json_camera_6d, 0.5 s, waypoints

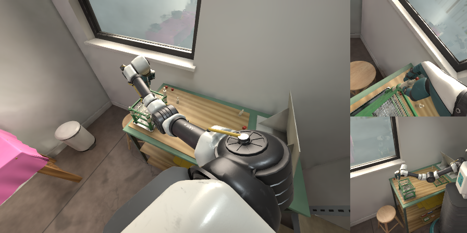R -183 -219 789, 0 60 80, -3 -80 60, 11, tips 15 33 124, 24 59 125, 6 60 125, -10 43 56, -22 41 51. Base. Head -40 52. Camera 705, 1 -61 -79
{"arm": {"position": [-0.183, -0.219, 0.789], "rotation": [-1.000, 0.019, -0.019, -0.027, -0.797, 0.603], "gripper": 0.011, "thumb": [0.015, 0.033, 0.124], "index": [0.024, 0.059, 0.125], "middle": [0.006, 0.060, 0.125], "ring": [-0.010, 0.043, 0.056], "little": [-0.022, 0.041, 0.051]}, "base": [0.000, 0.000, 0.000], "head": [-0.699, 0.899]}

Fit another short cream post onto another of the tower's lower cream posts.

{"arm": {"position": [-0.182, -0.211, 0.798], "rotation": [-1.000, 0.018, -0.019, -0.025, -0.799, 0.600], "gripper": 0.000, "thumb": [0.017, 0.049, 0.119], "index": [0.023, 0.051, 0.123], "middle": [0.006, 0.052, 0.122], "ring": [-0.010, 0.041, 0.057], "little": [-0.021, 0.040, 0.052]}, "base": [0.000, 0.000, 0.000], "head": [-0.687, 0.897]}
